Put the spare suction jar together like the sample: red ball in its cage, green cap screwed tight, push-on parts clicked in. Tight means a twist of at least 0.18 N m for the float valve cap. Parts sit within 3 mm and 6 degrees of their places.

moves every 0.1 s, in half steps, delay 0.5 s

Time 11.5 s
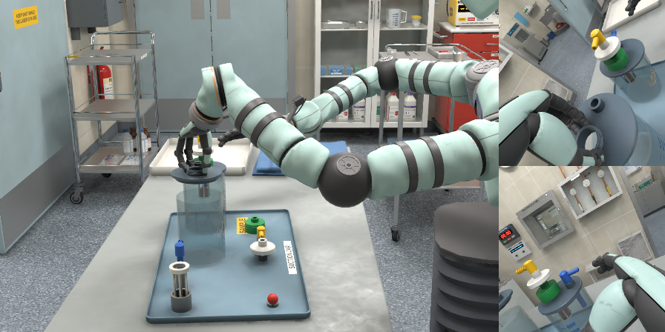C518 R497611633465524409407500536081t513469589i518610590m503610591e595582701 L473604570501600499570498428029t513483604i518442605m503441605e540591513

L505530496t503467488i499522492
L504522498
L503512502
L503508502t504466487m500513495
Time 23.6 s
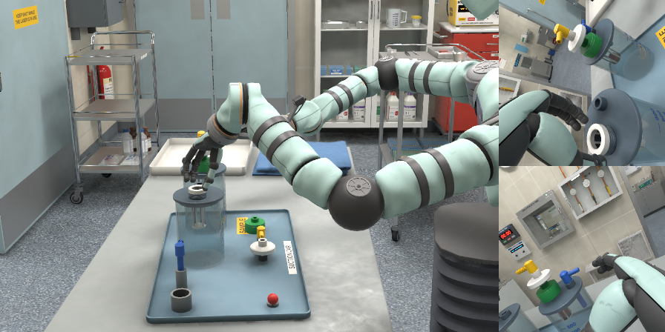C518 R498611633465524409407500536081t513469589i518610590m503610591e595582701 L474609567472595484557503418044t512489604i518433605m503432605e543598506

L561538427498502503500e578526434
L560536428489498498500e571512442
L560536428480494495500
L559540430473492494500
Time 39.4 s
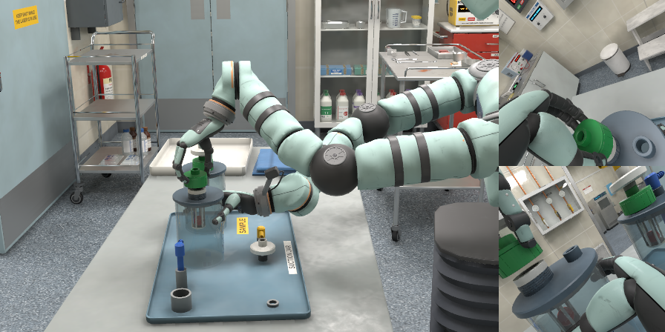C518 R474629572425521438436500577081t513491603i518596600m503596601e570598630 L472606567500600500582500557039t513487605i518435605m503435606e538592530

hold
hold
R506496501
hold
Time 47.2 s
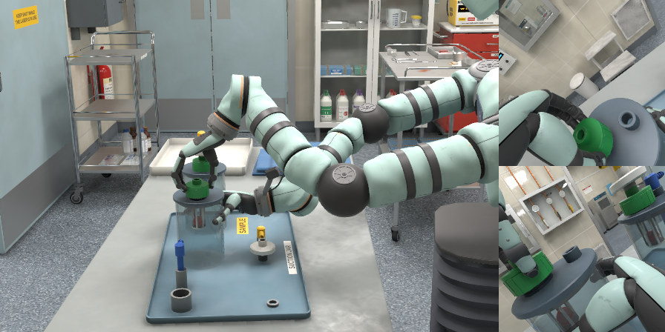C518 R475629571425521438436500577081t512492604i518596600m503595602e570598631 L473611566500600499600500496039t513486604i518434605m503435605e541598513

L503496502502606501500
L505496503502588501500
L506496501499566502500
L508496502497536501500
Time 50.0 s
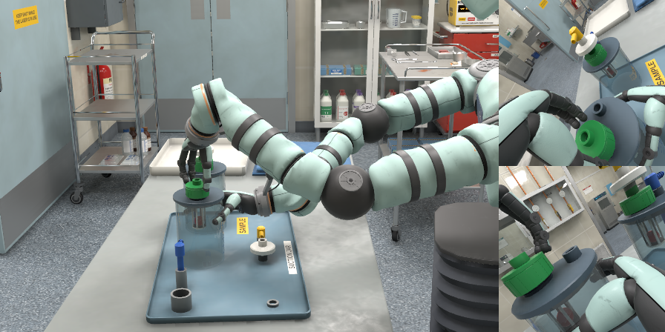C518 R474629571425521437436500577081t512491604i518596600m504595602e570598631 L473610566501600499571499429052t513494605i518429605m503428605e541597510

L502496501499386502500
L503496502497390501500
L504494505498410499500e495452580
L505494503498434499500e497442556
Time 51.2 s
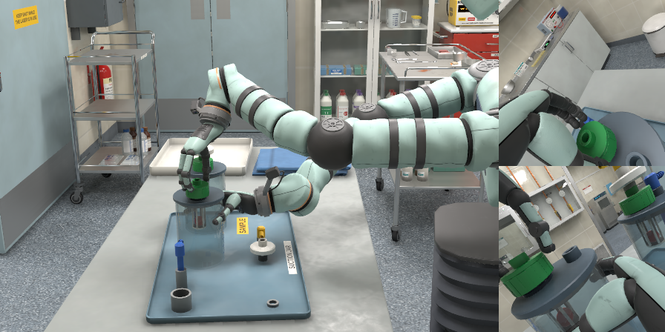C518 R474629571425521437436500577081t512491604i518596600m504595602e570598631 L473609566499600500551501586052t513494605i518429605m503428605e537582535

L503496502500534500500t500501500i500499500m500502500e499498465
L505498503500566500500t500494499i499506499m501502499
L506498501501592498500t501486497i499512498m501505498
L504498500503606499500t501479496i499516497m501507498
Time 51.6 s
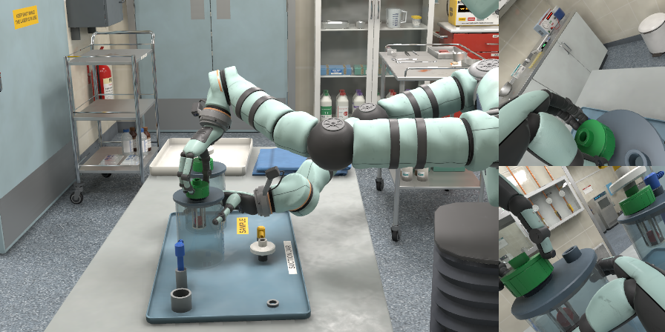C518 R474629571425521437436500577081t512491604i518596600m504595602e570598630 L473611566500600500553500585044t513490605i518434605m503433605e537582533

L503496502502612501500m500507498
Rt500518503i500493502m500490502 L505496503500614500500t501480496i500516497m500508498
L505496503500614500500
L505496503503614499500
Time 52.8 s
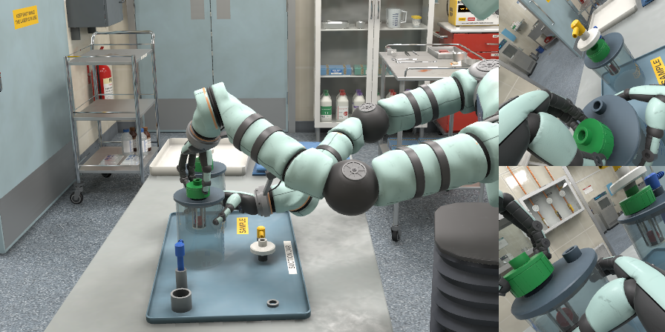C518 R475629571425521437436500577081t512491604i518595600m504595602e570598631 L473611566501600500550499413039t513487604i518435605m503436605e541593508

hold
hold
hold
hold
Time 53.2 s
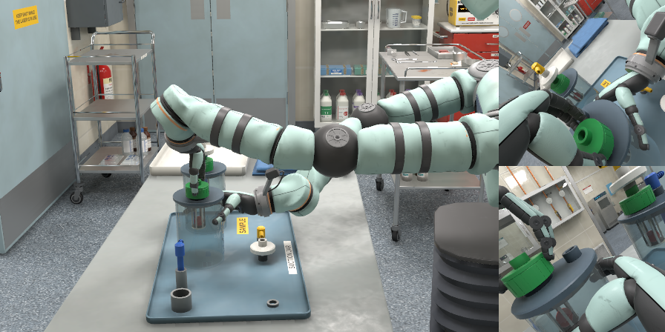C518 R475629571425521437436500577081t513491604i518595600m504595602e570598631 L473612567501600501488501401039t512488604i518436605m503437605e537581528

L506496501
Lt502484497i499511498m500505499
L507496500500496500500t501495500i500504500m500502500
L507496500500494500500t500501500i500499500m500499500
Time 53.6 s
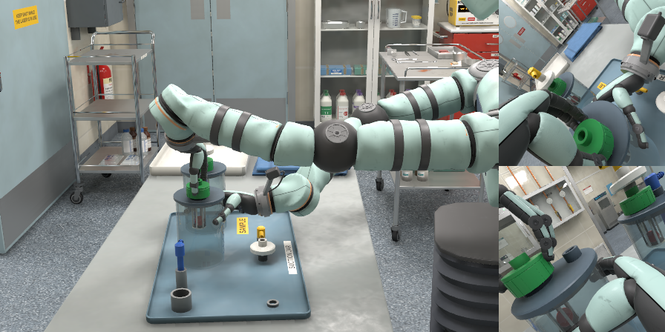C518 R475629571425521437436500577081t512491604i518595600m504595602e570598631 L473612566501600500488501401039t512488604i518436605m503437605e537581528

Lt500501500i500499500m500499500
Lt501501500i500498500m500498500
L506496501500498500500t501502500i500498500m500498500
L504496500500490500500t501505500i500494500m500494500
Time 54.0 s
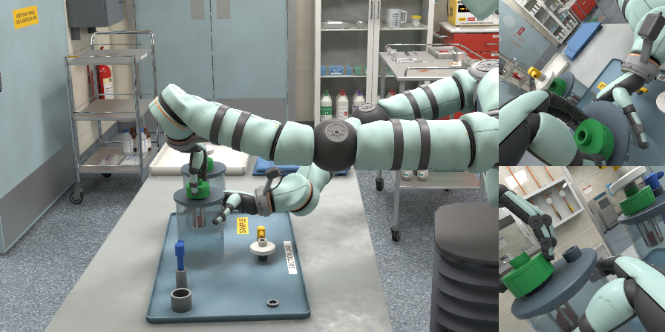C518 R475629571425521437436500577081t512491604i518595600m504595602e570598631 L473611566501600500488500401039t512488604i518436605m503437605e537581528

L504490500499464502500
L505484499499436502500t501502500
L505488499500410500500
L504494500500394500500m501499500e518532434
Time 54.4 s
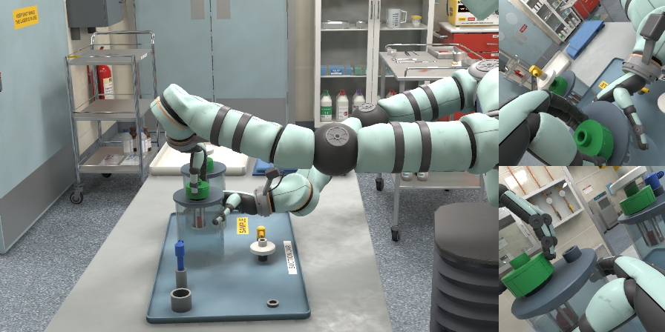C518 R474629571425521437436500577081t512492604i518595600m504595602e570598631 L473611566501600500490500400044t511490604i518434606m503434605e537582527

L505496503502390501500t500499500
L504496505502388501500
L503496502500388500500
L502494501500386500500
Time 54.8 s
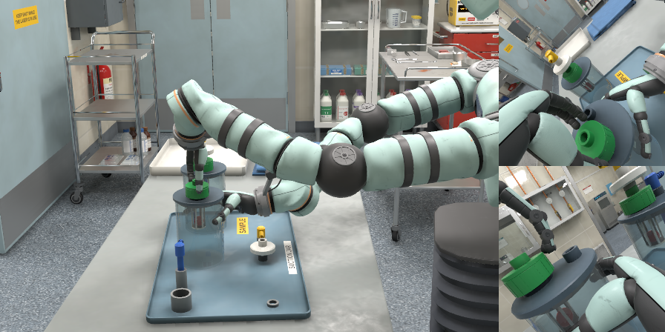C518 R474629571425521438436500577081t513492604i518595600m504595602e570598631 L473610566501600499536499407053t512494605i518428606m503429605e540590512

L503494502502386501500
Rt501517503i499493503m499489502 L503496502502386501500
L503496502500386500500
L502494504497390501500
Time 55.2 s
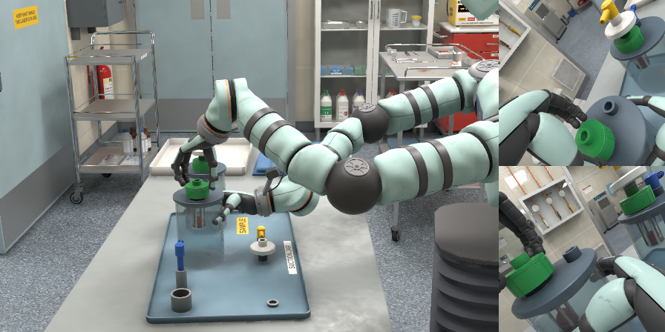C518 R474629571425521438436500577081t513492604i518596600m504595602e570598631 L473610566501600499594499465052t513493605i518428606m504429605e541589505

L503494502497408501500
L505494503497432501500e502464573
L506494501500464500500
L505494499500488500500
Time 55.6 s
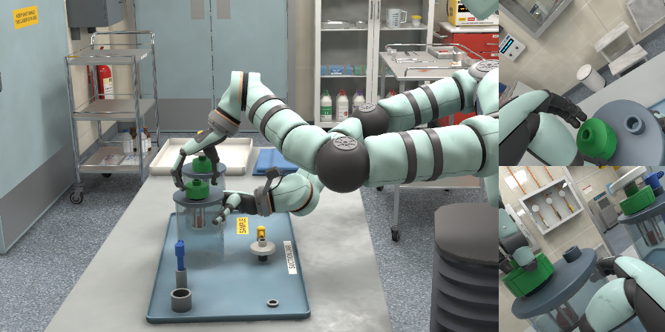C518 R474629571425521438436500577081t513492604i518596600m503595602e570598631 L473610566500600501587499549052t513493605i518428606m504429605e538583518

hold
hold
hold
hold
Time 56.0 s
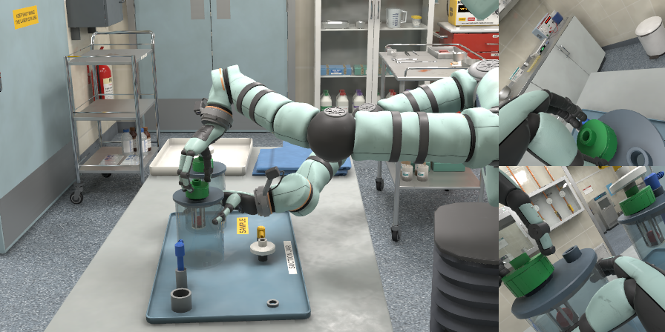C518 R474629571425521438436500577081t513492604i517596600m503595602e570598630 L473609566499600500552501585052t513493605i518428606m504429605e537576532

L503496502
Rt499517503i500493503m501489502
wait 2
L502504501500504500500t500494500i500504500m500506500
L500510500500506500500t500489500i500510500m500511500
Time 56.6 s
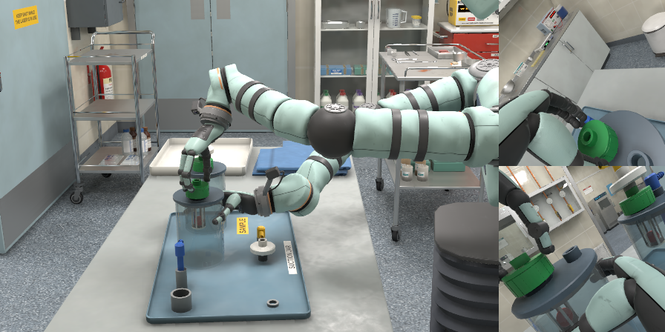C518 R474629571425521438436500577081t513492604i517596600m503595602e570598630 L473610566499600500551501586052t513493605i518428606m504429605e537576532

L502506501t500489500i500511500
L504500500500508500500t500501500i500505500m500505500
L506498501500534500500t501497499i500502499m500501499
L503500502500564500500t501488498i500507498m500504498
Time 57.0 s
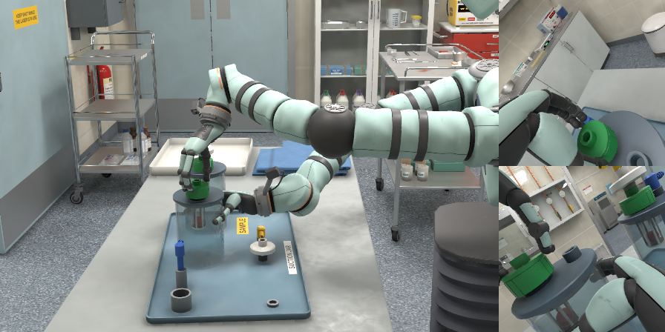C518 R475629571425521438436500577081t512492604i518596600m504595602e570598630 L473610566499600500552501585051t513492605i518429606m504429605e537576533

L503500502503590499500t501480496i499512497m500506498
L504498500503606499500t501479496i499513497m500507498
L505498503500614500500t500479496i499513498m500508499
L505498503499614502500
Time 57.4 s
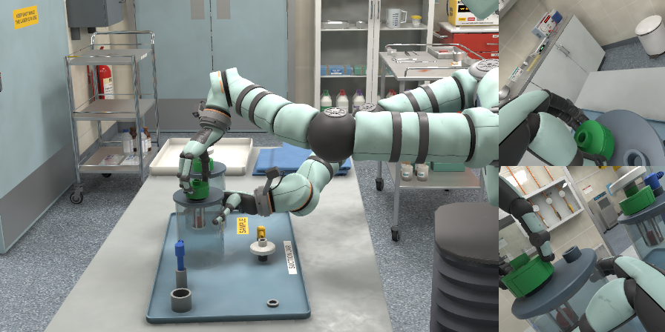C518 R475629571425521438436500577081t512492604i518596600m504595602e570598630 L472611566500600500558500581042t513490605i518435606m504436606e537577532

L505498503502616501500
L504498500502616501500i500514497m501508498
L504498500502614501500
L503498502501614498500
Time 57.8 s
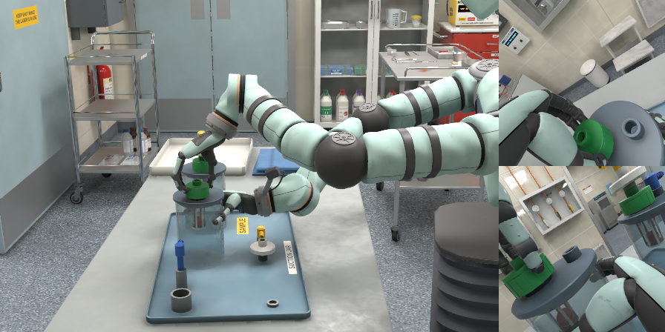C518 R475629571425521438436500577081t512492604i518596600m504595602e570598630 L473612566501600501597499525039t513487604i518436605m503436605e538584515

L502498501501614498500
L503498502502610501500
L503498502502590501500
L505498503500568500500
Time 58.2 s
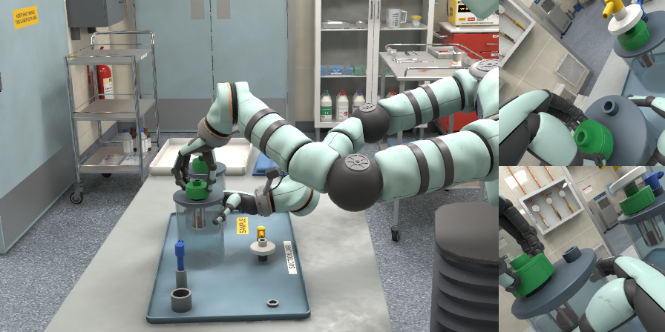C518 R475629571425521438436500577081t512491604i518596600m504595603e570598630 L473612566500600500574500433039t513487604i518436605m503436605e542590504

L508498502497538501500
hold
hold
L505496499500500500500
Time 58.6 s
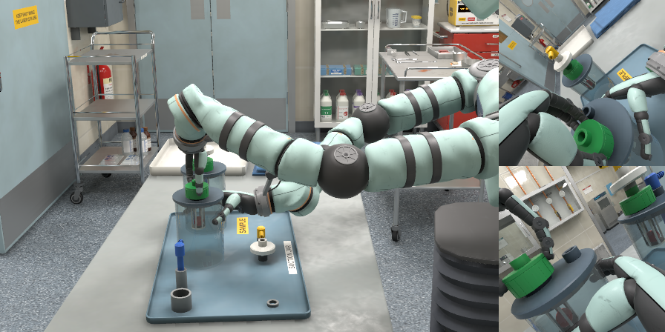C518 R474629571425521438436500577081t512491604i518596600m504595603e570598630 L473612566501600501512501401039t513488604i518436605m503436605e539588515

hold
hold
L506498501500496500500t499484498i499510499m500506499
L506498501500494500500t499495500i500503500m500502500
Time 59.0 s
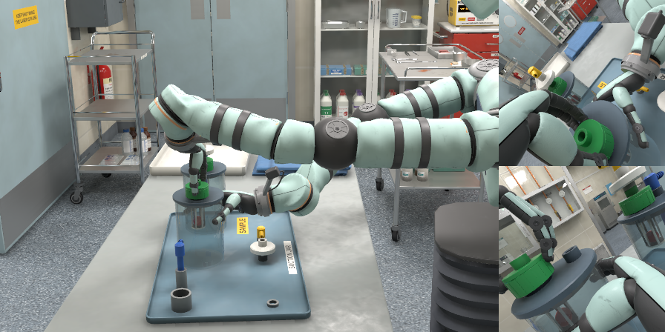C518 R474629572425521438436500577081t512492604i518596600m504595603e570598630 L473612567501600500488500401039t514488604i518437605m503436605e537580528

Lt500501500i500499500m500499500
L506498501i500499500m500499500
L506498501500498500500t500501500i500498500m500498500
L506496501500492500500t500502500i500498500m500497500
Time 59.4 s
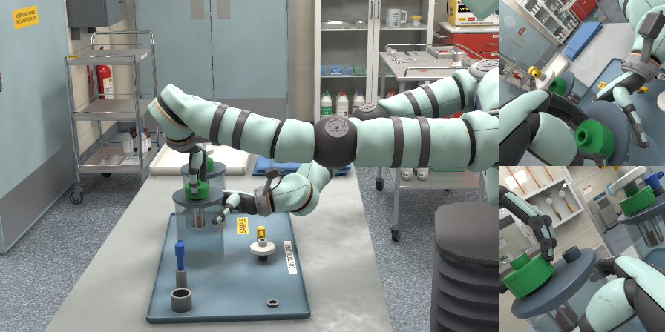C518 R474629571425521438436500577081t513492604i518596600m504595603e570598630 L473612566501600500488501401039t514488604i518437605m503436605e537580529

L504490500499468502500t500505500i500494500m500494500
L504484500500442500500i499494500
L504486500500420500500t500502500i499496500m500496500
L503492502500404500500
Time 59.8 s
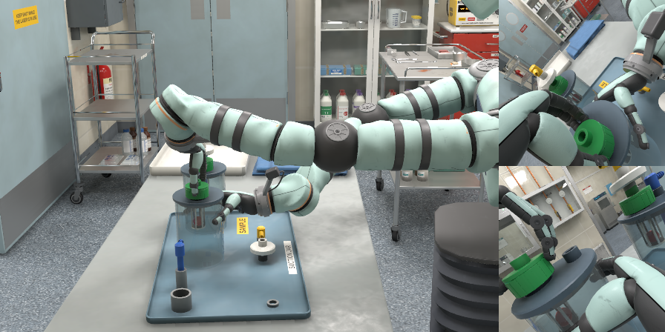C518 R474629571425521438436500577081t512492604i518596600m504595603e570598630 L473612567501600500490501400043t513490604i519435605m503435605e537581527

L505496503502400501500t499499500
L505496503502400501500
L502496504503400499500
L501496503503400499500
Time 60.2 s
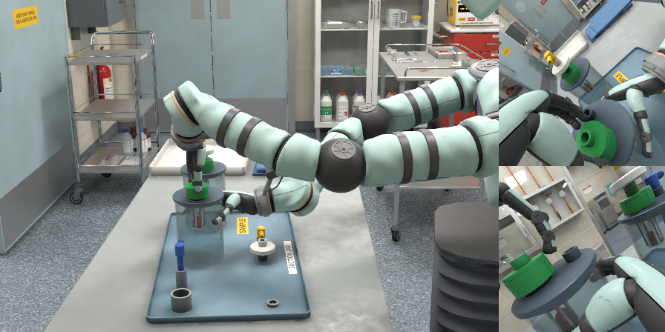C518 R474629571425521438436500577081t512492604i518596600m504595603e570598630 L473610566501600500522499402052t513494604i518429606m503430605e538586517

Ri501493502m499489502 L501496503500400500500
L502496501500398500500
L502494501500398500500
L502496501498398499500
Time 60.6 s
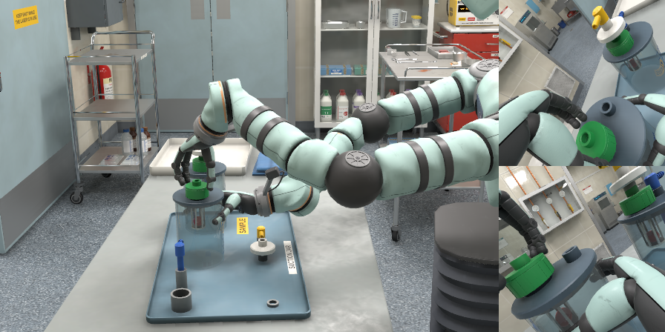C518 R474629571425521438436500577081t512492604i518596600m504595603e570598631 L473610567500600500583500445052t513494604i518429605m503429605e542588504

L504496500498398499500
L504494500498402499500
L504494500498418499500
L506496501498438499500
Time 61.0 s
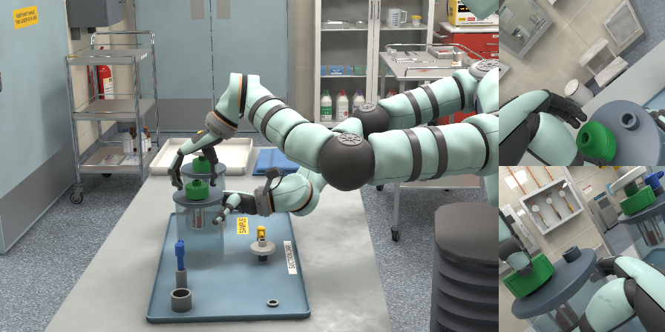C518 R474629571425521438436500577081t512492604i518596600m503595603e570598630 L472610566500600501596500527052t512493604i518429605m503429605e539581513

L506496501500466500500
L506494501
hold
hold
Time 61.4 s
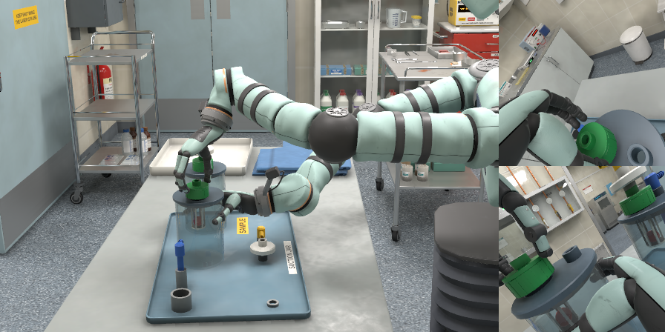C518 R474629571425521437436500577081t512492604i518596600m503595603e570598630 L472610566500600501555500583052t512493604i518429605m503429605e537575532

L507504500497504501500t500497500i500502500m500503500
L507510500497506501500t500491500i500508500m500509500
L507506500t500499500i500502500m500503500
L506500501500508500500t500493500i500504500m500502500
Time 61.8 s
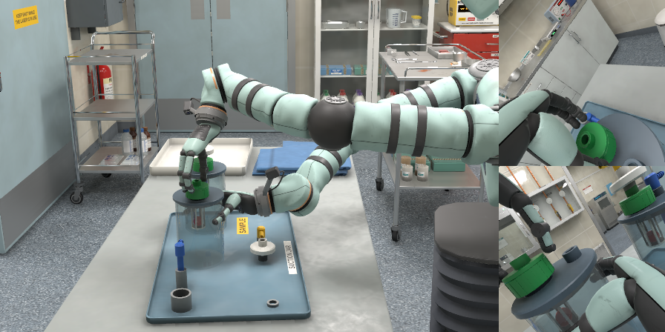C518 R474629571425521438436500577081t512492604i518596600m503595603e570598630 L472610566500600501542500591052t512493604i518429605m503429605e537573537

L504498500500532500500t501487498i500506499m500501499
L504496500500558500500t501479496i500511498m500505498
L504496500500580500500e501522422
L503496499500594500500t501479496i499514498m500508499
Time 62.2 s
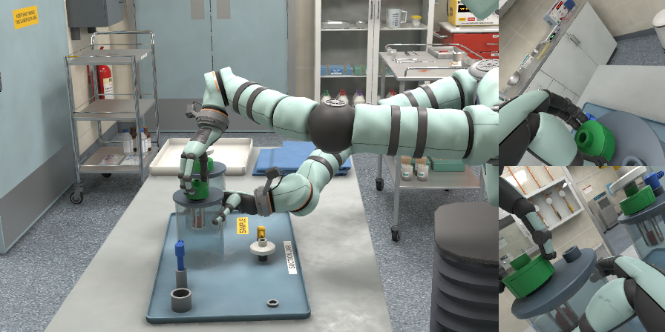C518 R474629571425521437436500577081t512492604i518596600m503595603e570598630 L472612566500600499544501590043t513490605i518434606m503434606e537574535

L503496499502600501500
L503496502502602501500
L503496502500604500500t500479495
L503496502500604500500
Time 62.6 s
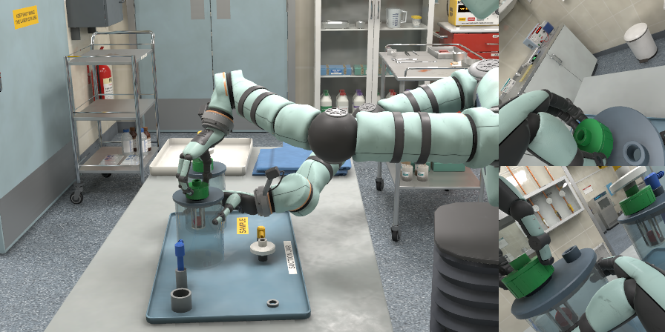C518 R474629571425521438436500577081t512492604i518595600m503595603e570598630 L473612566500600499576501565039t513486604i518435605m503434605e537578523

Ri499494503m501489502 L503496502500602500500
L504496500500602500500
L504496500503602499500
L503496502503602499500
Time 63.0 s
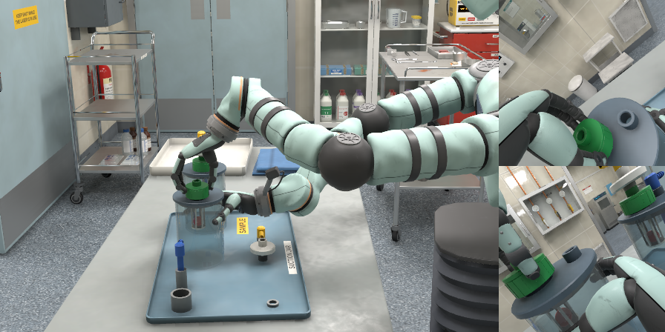C518 R474629571425521438436500577081t512492604i518595600m503595603e570598630 L473612566500600500600500504039t514486604i518435606m503435605e539582510

L503496502500602500500
L503496502500598500500
L503496502500582500500
L505496503499560502500t499480496i500514497
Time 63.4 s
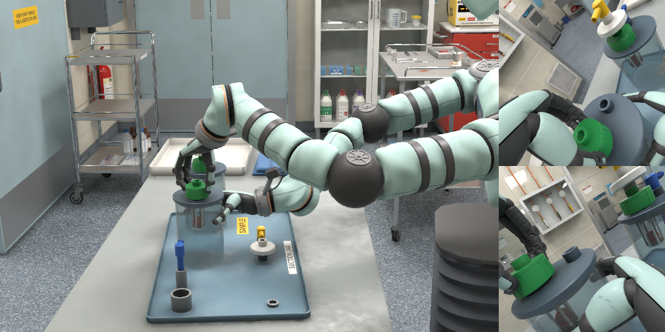C518 R474629571425521438436500577081t512492604i518596600m504595603e570598631 L473612566500600499574499433039t514486604i518435606m503435605e542587503

L508496502497534501500
hold
hold
hold
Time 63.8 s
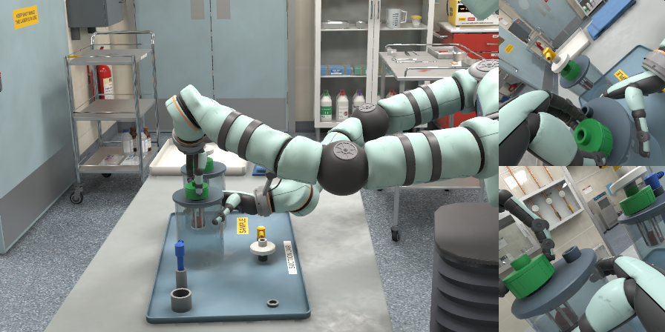C518 R474629571425521438436500577081t513492604i518596600m504595603e570598631 L473612566501600501503501400039t514486604i518435606m503435605e538584520

hold
hold
hold
hold
